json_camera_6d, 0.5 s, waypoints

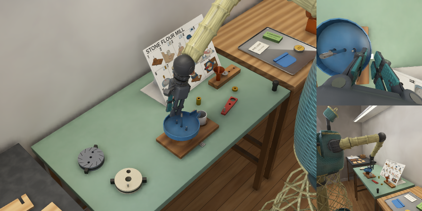R 67 19 1698, -15 77 62, -46 -61 64, 22. Base. Camera 1299, -3 -73 -69
{"arm": {"position": [0.067, 0.019, 1.698], "rotation": [-0.874, 0.188, -0.447, -0.461, -0.611, 0.644], "gripper": 0.022}, "base": [0.000, 0.000, 0.000]}

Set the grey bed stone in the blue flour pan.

{"arm": {"position": [0.129, -0.106, 1.559], "rotation": [-0.952, -0.241, -0.186, 0.056, -0.740, 0.670], "gripper": 0.022}, "base": [0.000, 0.000, 0.000]}
